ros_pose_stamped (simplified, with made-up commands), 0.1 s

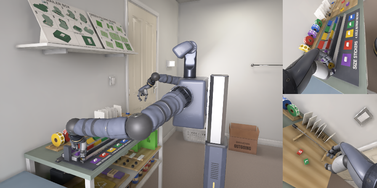R 479 -329 191, 0 0 -100, 100 0 0, 24, tips 15 28 125, 24 66 126, 6 67 126, -10 40 66, -21 39 59. L 493 427 35, 1 -1 -100, -58 82 -1, 16, tips 20 -31 124, 24 -63 126, 6 -61 125, -10 -41 57, -22 -41 52. Base. Camera -113 1124 492, 38 -91 -16, -92 -38 0
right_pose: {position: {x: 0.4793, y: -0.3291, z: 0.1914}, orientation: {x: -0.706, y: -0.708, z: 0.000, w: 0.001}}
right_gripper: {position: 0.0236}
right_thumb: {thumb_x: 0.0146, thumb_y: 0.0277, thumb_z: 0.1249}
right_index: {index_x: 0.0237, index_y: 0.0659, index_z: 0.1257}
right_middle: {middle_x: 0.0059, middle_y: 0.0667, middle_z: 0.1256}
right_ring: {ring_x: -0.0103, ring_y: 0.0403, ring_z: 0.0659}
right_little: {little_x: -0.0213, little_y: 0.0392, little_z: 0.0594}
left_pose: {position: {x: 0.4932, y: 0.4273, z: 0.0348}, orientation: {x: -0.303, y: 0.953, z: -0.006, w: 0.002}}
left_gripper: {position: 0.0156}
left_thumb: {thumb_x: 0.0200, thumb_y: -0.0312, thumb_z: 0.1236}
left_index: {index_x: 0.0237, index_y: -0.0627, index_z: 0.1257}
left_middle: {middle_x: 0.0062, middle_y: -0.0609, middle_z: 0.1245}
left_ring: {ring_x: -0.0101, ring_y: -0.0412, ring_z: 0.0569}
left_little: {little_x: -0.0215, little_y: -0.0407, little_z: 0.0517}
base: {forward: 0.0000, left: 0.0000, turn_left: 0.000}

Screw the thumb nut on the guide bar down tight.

right_pose: {position: {x: 0.4785, y: -0.3294, z: 0.1917}, orientation: {x: -0.706, y: -0.708, z: 0.000, w: 0.001}}
right_gripper: {position: 0.0238}
right_thumb: {thumb_x: 0.0147, thumb_y: 0.0275, thumb_z: 0.1250}
right_index: {index_x: 0.0237, index_y: 0.0661, index_z: 0.1256}
right_middle: {middle_x: 0.0059, middle_y: 0.0661, middle_z: 0.1257}
right_ring: {ring_x: -0.0104, ring_y: 0.0403, ring_z: 0.0656}
right_little: {little_x: -0.0210, little_y: 0.0392, little_z: 0.0595}
left_pose: {position: {x: 0.4916, y: 0.4273, z: 0.0356}, orientation: {x: -0.299, y: 0.954, z: -0.002, w: 0.001}}
left_gripper: {position: 0.0001}
left_thumb: {thumb_x: 0.0113, thumb_y: -0.0555, thumb_z: 0.1137}
left_index: {index_x: 0.0212, index_y: -0.0459, index_z: 0.1197}
left_middle: {middle_x: 0.0060, middle_y: -0.0505, middle_z: 0.1196}
left_ring: {ring_x: -0.0104, ring_y: -0.0414, ring_z: 0.0567}
left_little: {little_x: -0.0210, little_y: -0.0403, little_z: 0.0519}
base: {forward: -0.0001, left: 0.0000, turn_left: 0.000}
